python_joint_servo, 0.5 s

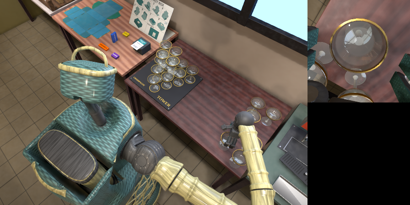R joints 129 94 49 127 88 90 -67, 497 -501 140, 0 1 -100, 98 20 0, 112. Torso joints 568. Base. Camera -116 -419 1279, 42 33 -85, 57 -82 -3
arm.servo_j([2.256, 1.639, 0.858, 2.218, 1.529, 1.570, -1.175])
arm.gripper.move(0.112)
torso.move(0.568)
base.move(0.000, 0.000, 0.000)

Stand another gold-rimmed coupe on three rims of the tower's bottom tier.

arm.servo_j([2.216, 1.632, 0.807, 2.210, 1.479, 1.493, -1.174])
